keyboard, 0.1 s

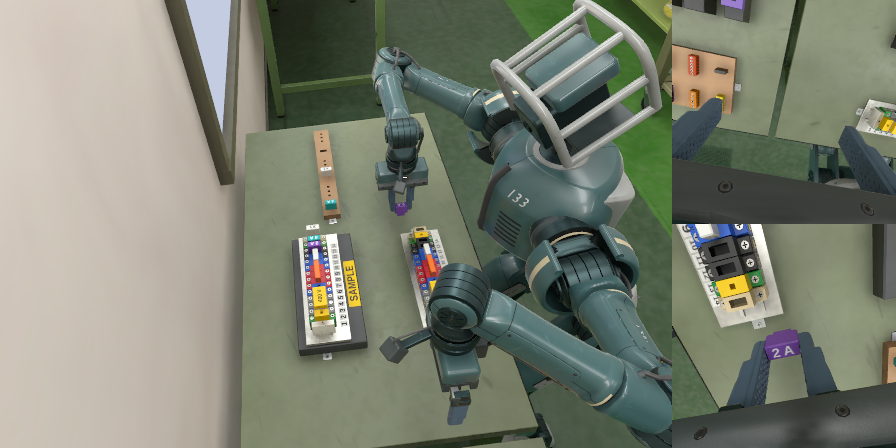R 89 918 911, 0 100 0, -100 0 -10, 28. L 109 749 382, 0 100 1, -8 -1 100, 110. Base. Camera 1028, -5 73 68, 100 7 0

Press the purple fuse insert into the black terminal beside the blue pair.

R> d10 f1 s18 x11
